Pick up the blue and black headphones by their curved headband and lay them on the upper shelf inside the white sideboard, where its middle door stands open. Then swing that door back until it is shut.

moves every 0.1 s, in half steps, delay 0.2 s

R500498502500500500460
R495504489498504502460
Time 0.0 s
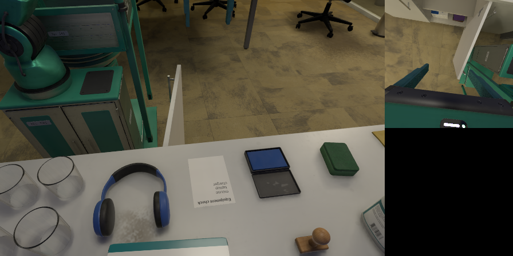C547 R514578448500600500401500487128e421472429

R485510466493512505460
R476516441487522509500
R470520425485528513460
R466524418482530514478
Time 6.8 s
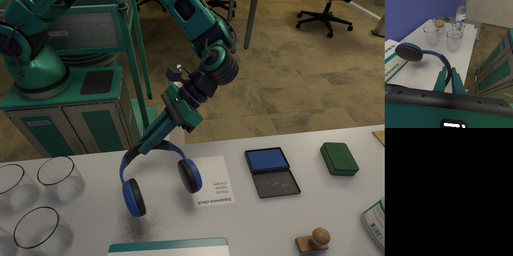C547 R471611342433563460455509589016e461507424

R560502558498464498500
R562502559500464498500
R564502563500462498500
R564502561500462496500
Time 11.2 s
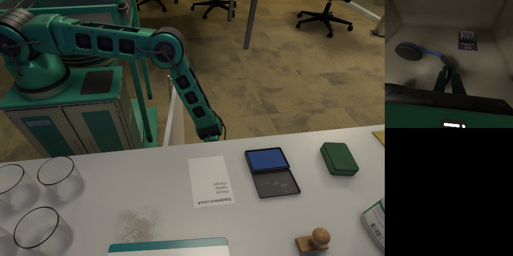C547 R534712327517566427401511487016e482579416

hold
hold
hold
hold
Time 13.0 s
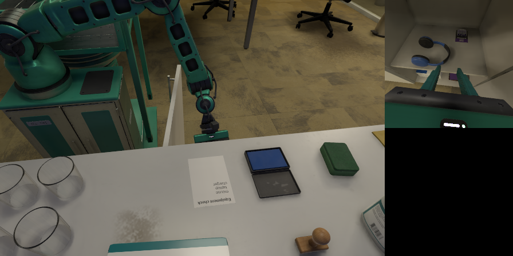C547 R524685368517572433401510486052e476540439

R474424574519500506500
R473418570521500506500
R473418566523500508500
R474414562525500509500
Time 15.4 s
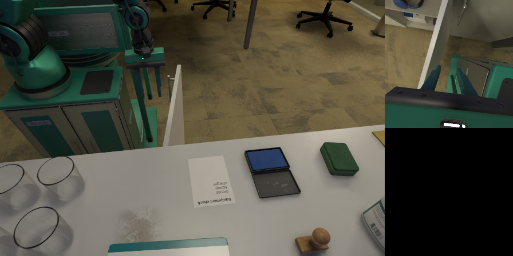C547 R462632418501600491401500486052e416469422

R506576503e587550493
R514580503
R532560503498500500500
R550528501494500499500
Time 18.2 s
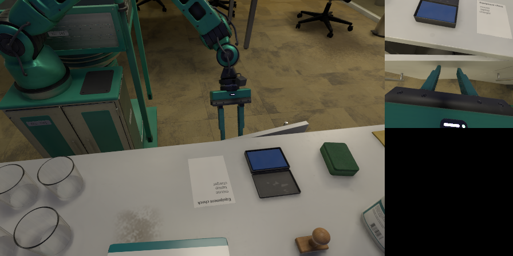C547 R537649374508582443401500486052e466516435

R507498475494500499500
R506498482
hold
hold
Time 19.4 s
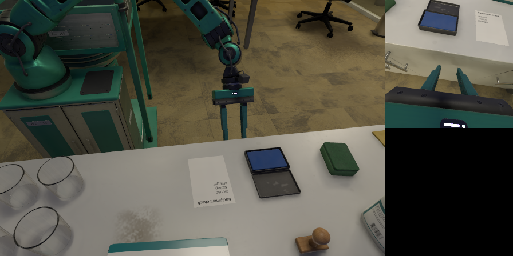C547 R537643377509580440401500486052e464515440

R494470556
R494480542
R496488524
hold
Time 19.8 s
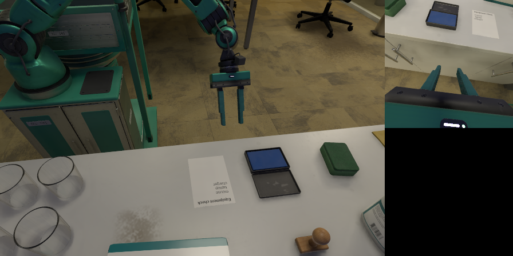C547 R535638388508580440401500486052e461510445

hold
hold
hold
hold
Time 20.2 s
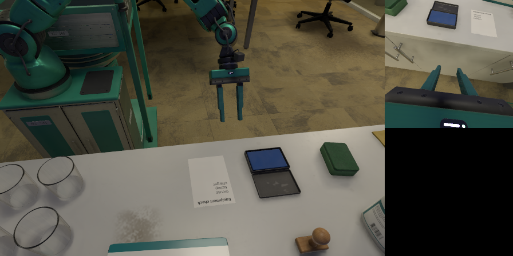C547 R535637390508580440401500486052e460510446

hold
hold
hold
hold
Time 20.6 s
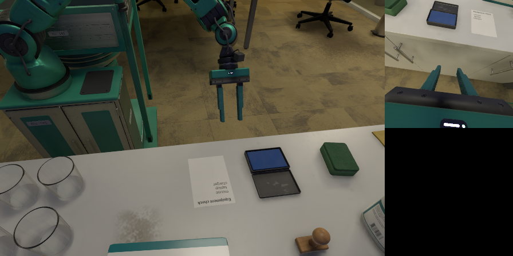C547 R535637390508580440401500486052e460510446

hold
hold
hold
hold
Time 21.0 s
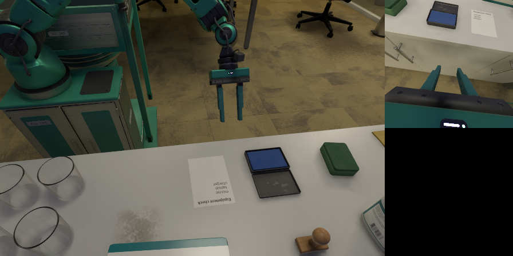C547 R535637390508580440401500486052e460510446

hold
hold
hold
hold
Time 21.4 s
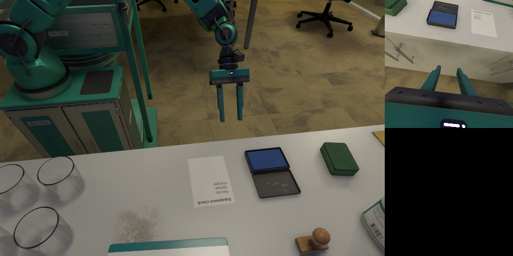C547 R535637390508580440401500486052e460510446

done
